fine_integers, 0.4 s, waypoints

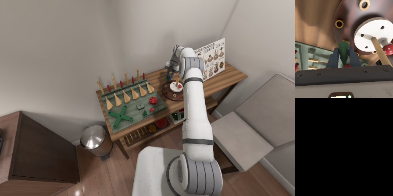R 740 72 105, -25 18 -95, -48 -87 -4, 24. Camera -1 159 776, 61 7 -79, 12 -99 0
74012,7161,10543,-28974,7402,4472,2400

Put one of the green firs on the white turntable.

73940,-472,11186,-27772,9678,5244,2026
